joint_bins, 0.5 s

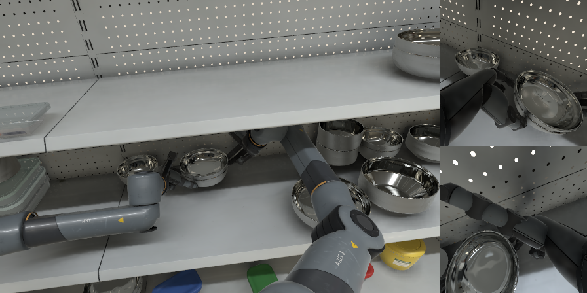R joints 47 54 -27 60 -96 68 -129, 706 -250 62, -1 77 -64, 78 -39 -48, 43, tips 124 0 31, 25 64 126, 6 55 122, -13 34 64. L joints 69 31 -79 98 19 -68 152, 644 -115 53, 38 -65 -66, -81 -58 11, 47, tips 17 -4 123, 27 -90 125, 6 -44 71, -13 -40 63. Torso joints 665. Camera 1 -197 571, 84 -5 -54, -10 -99 -7

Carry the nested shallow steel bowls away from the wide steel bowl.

126 120 123 125 124 119 129 110 128 128 128 128 129 129 128 129 129 128 128 128 117 133 126 125 118 138 129 115 128 128 128 128 128 128 128 128 128 128 128 128 128
